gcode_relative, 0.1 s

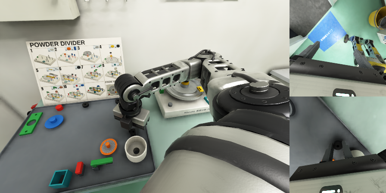R 291 -206 29, 0 0 -100, -94 -33 0, 28. L 215 440 197, 0 0 -100, 0 -100 0, 110. Base. Head -47 42. Camera 97 -61 421, 51 -55 -67, -73 -68 0

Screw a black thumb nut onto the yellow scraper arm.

T1 G91 G1 X-1.9 Y-6.9 Z9.7 A0.0 B0.0 C0.0 S15.9
